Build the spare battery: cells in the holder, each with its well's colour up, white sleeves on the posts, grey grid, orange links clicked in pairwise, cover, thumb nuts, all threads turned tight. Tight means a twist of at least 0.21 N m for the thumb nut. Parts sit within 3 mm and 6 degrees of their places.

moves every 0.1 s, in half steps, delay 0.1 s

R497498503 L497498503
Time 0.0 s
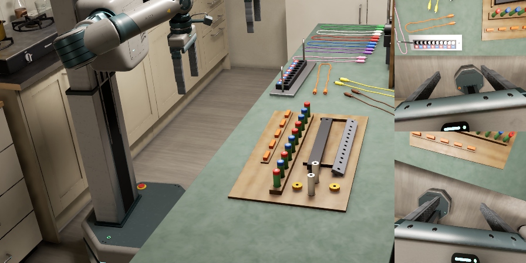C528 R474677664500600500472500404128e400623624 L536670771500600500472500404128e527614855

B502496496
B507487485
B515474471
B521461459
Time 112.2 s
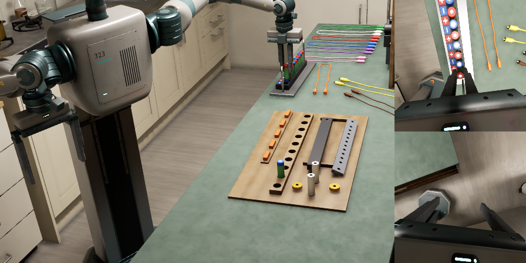C528 R393677549500600500421500438128e310623559 L566722777500600500591500458020e496643823

hold
L497512500
L497500500
L497492500
L497488500
L497486500
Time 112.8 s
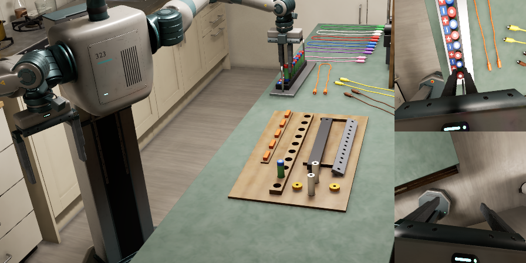C528 R393677550500600500421500438128e310623559 L566722777500600500591500458019e496642823

hold
L496490502
hold
hold
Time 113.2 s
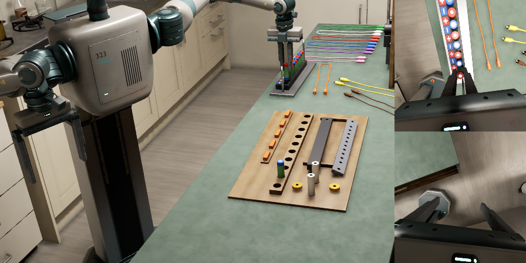C528 R393677550500600500421500438128e310623559 L566721777500600500591500458019e495642824

hold
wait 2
L500502500501500499500
L501504501504500498500
L501510501
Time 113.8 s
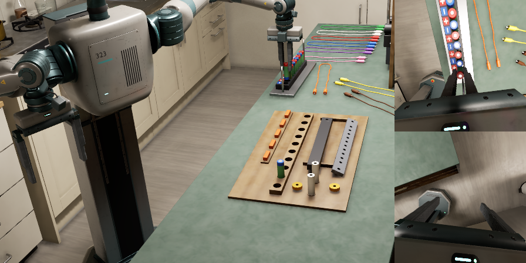C528 R393677550500600500421500438128e310623559 L566721777500600500591500458019e495642824

L501514501
L500522500501500499500
L499526501
L497526500e504512498
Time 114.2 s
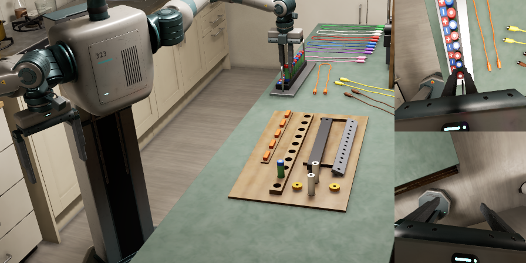C528 R393677550500600500421500438128e310623559 L566723777501600502591500458019e496641823

L497522500
L499516501
hold
hold
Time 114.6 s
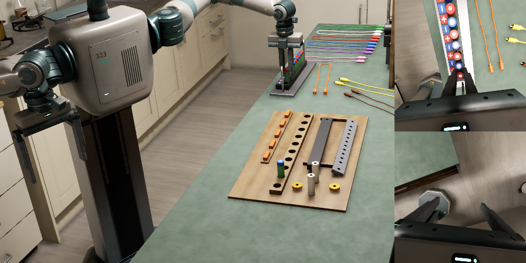C528 R393677550500600500421500438128e310623559 L566727777501600502591500458019e497643823

hold
L497498500
hold
L497498500500500500515
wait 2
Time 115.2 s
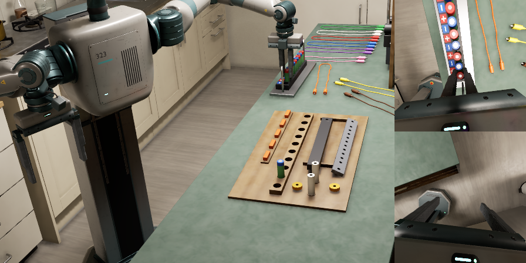C528 R393677550500600500421500438128e310623559 L566727777501600502591500458021e497643823

hold
L499496501
L499484501
L499466501
L499440501
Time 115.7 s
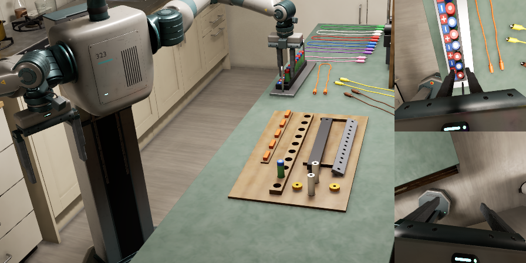C528 R393677550500600500421500438128e310623559 L566726777501600502591500458034e497643823

L499418499e492488503
L497406489
L492404473
L486418442
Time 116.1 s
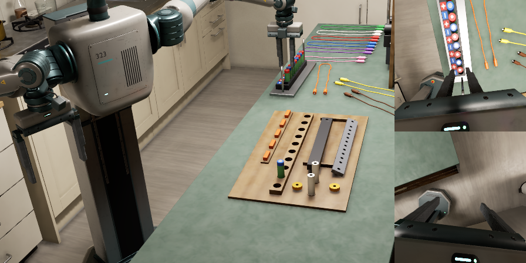C528 R393677550500600500421500438128e310623559 L566714776501600502591500458034e496641823

L482434411
L478456382e562496473
L476472366e580506463
L473486358e588512457
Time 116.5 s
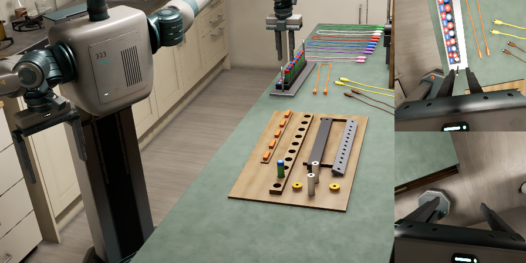C528 R393677549500600500421500438128e310623559 L564704762501600502591500458034e501638821

L471492354
L471498351
L471500351
L471500351
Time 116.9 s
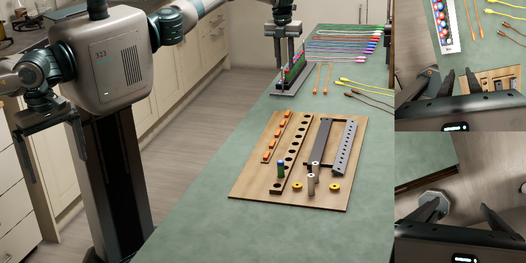C528 R393677550500600500421500438128e310623559 L560703739501600502591500458034e516640813

L471500351
L471498351
L473500352496500502500
L473498352
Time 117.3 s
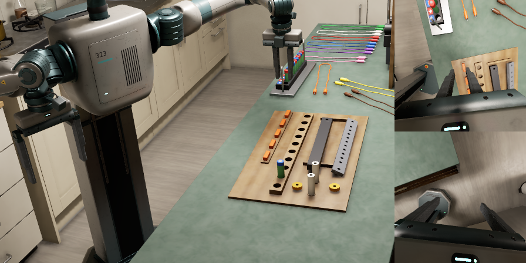C528 R393677549500600500421500438128e310623559 L556703715501600502591500458034e534642799

L471500354
L470498352
L471500351
L471500351
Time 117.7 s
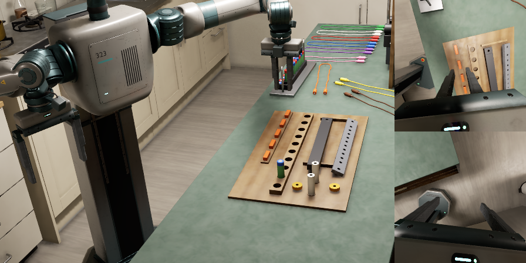C528 R393677550500600500421500438128e310623559 L552703692500600501591500458034e550646779

L471500351
L471498351e553518338
L471498351e542512335
L473498352
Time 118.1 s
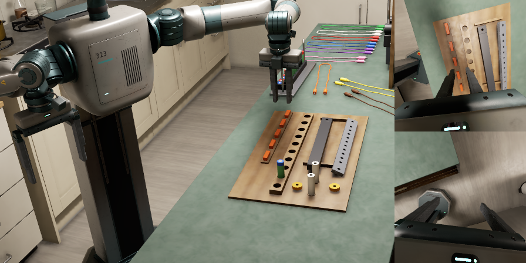C528 R393677549500600500421500438128e310623559 L548704668500600501591500458034e561650753

L473498352
L473500352
L471500354
L471502354497502500500
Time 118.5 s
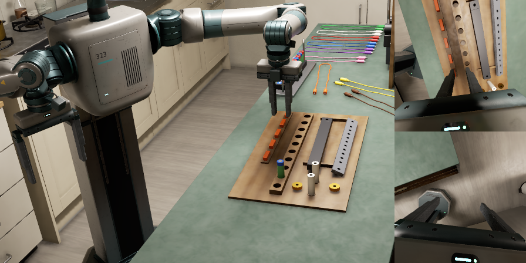C528 R393677549500600500421500438128e310623559 L544704645500600501591501458034e565651728

L471504354
L473514355
L474526362497500500500e472510368
L479544386
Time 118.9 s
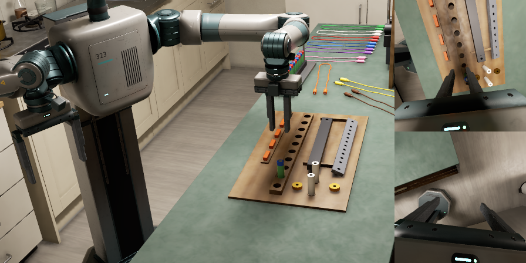C528 R393677549500600500421500438128e310623559 L540705621500600501591501458034e563653704

L484556415
L492558451
L495552476
L500534492
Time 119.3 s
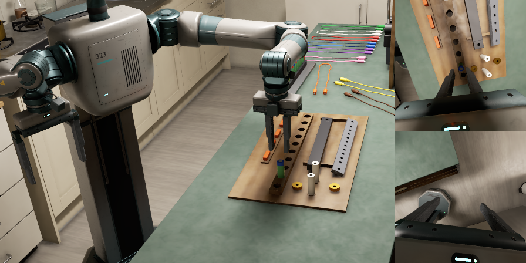C528 R393677549500600500421500438128e309623559 L537714608500600501591501458034e559656689

hold
L501506501
hold
hold
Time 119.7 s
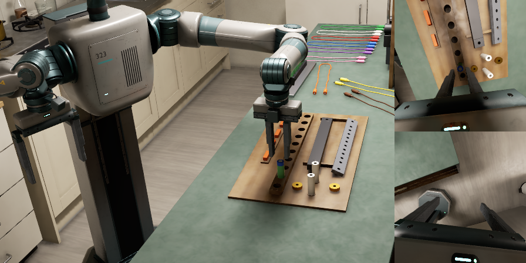C528 R393677549500600500421500438128e309623559 L537717607500600500591500458034e559658689

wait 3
L502498504
L503498506
hold
hold
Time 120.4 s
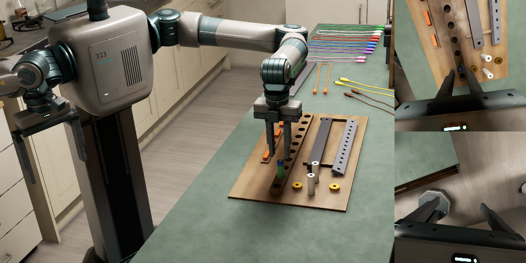C528 R393677549500600500421500438128e309623559 L537717607500600500591500458034e559658689

hold
hold
L499510504
L500524506
L500542506
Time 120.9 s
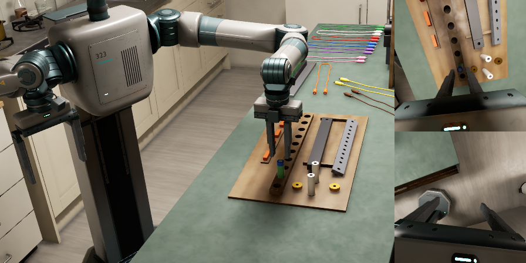C528 R393677549500600500421500438128e309623559 L537717607500600500591500458034e559658689

L502550504
L500548503
L500538503
L499524501
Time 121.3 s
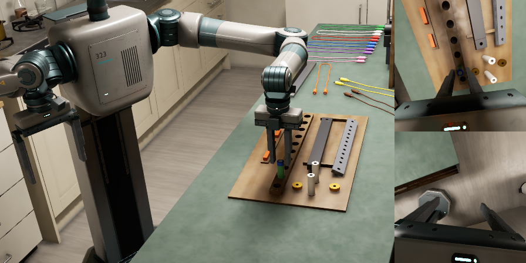C528 R393677549500600500421500438128e309623559 L538724608500600500591500458034e559662690

hold
hold
L500500503500500500465
hold
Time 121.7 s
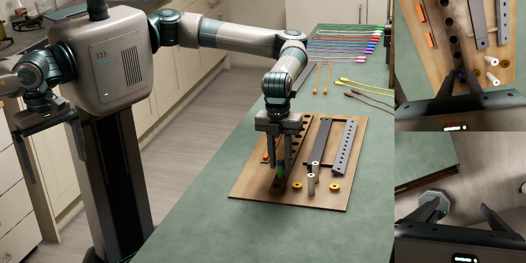C528 R393677549500600500421500438128e309623559 L537727607500600500591500458034e558664690

hold
hold
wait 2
L500484503
L500466506
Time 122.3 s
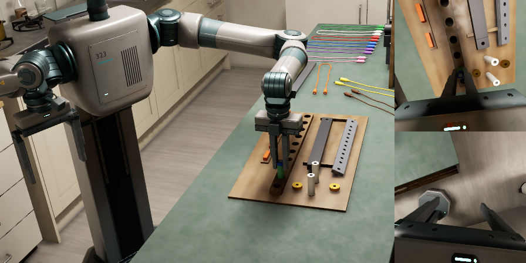C528 R393677549500600500421500438128e309623559 L537727607500600500591500458019e558664690

L502442513
L503424525
L508418555
L512422586
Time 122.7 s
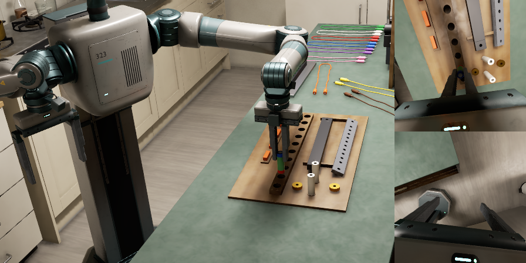C528 R393677549500600500421500438128e309623559 L538719609500600500591500458019e559660691

L518436614
L521450634
L523462644
L523470649
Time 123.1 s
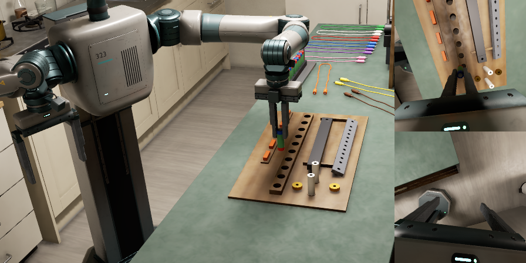C528 R393677549500600500421500438128e309623559 L541709626500600500591500458019e563655705

L522476651
L522478651
L522480651
L522480651
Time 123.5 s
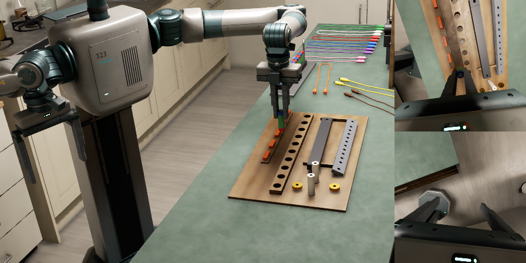C528 R393677549500600500421500438128e309623559 L544705650500600500591500458019e565653728

L522478651
L522478651
L523478649
L522478648
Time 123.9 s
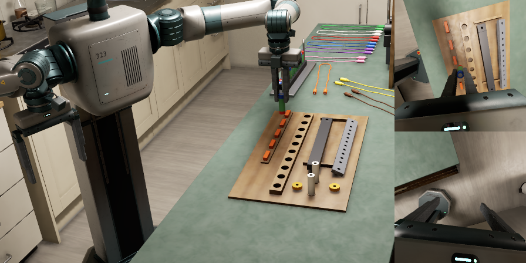C528 R393677549500600500421500438128e310623559 L548702673500600500591500458019e561650753

L522478648
L520478649
L520478649e413476641
L520478649e405480634
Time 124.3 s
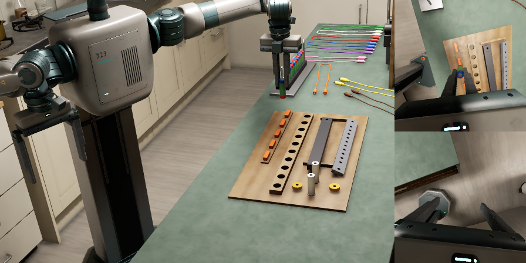C528 R393677550500600500421500438128e310623559 L552699696500600500591500458019e550646777

L522478648e399486625
L522478648e395488615
L522478648e395490601
L520478649e393490591
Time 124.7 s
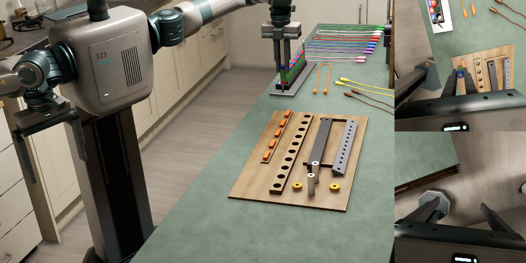C528 R393677550500600500421500438128e310623559 L556696720500600500591500458019e534643798

L520478649e394492582
L520478649
L522480648e395476566
L522486648e399472556
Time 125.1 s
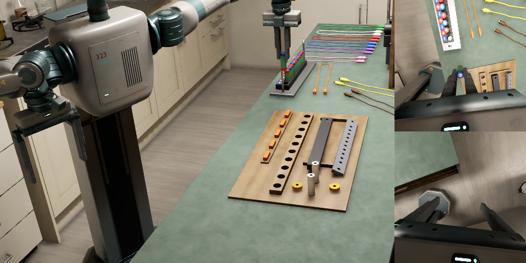C528 R393677550500600500421500438128e310623559 L559693743499600500591500458019e517641812

L520500641
L517516630
L514538602
L509560572
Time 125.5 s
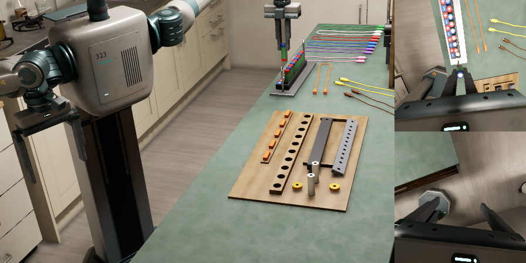C528 R393677550500600500421500438128e310623559 L563693764499600500591500458019e502638820

L504584542
L502598521e489520506
L499594507e497522503
L497580503
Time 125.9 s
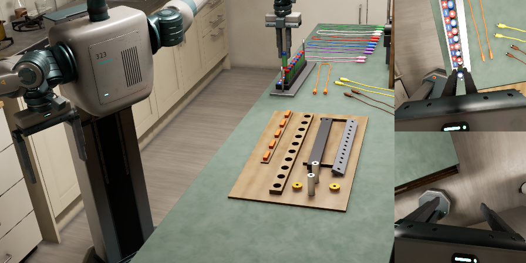C528 R393677550500600500421500438128e310623559 L564707771499600500591501458019e497639823

L497560500
L497544500
L497528500
hold
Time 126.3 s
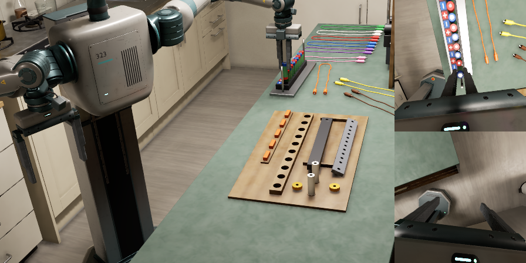C528 R393677550500600500421500438128e310623559 L564717771500600500591501458019e497641823

L499506501
hold
hold
hold
hold
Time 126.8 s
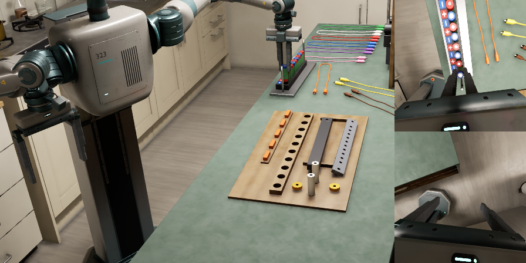C528 R393677550500600500421500438128e310623559 L564718772500600500591500458019e497641823

hold
L497498500
L496498499
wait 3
L497504500
L497510500
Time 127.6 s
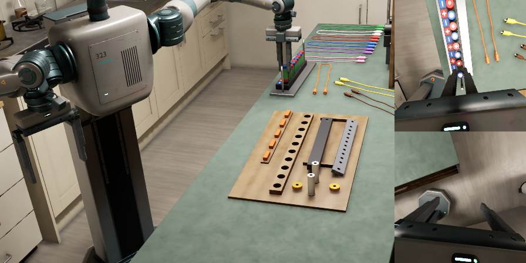C528 R393677550500600500421500438128e310623559 L563718771500600500591500458019e497641823

L497514500
L499518501
L497522503
L497526503e499510501
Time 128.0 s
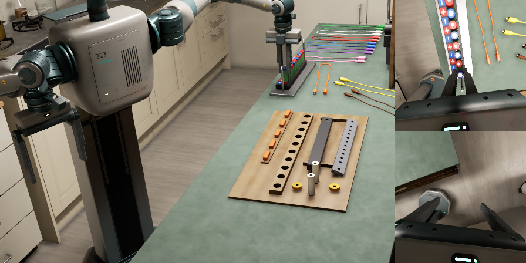C528 R393677550500600500421500438128e310623559 L563721771500600500591500458019e497642823

L497534503e503514500
L499540501
L499540501
hold
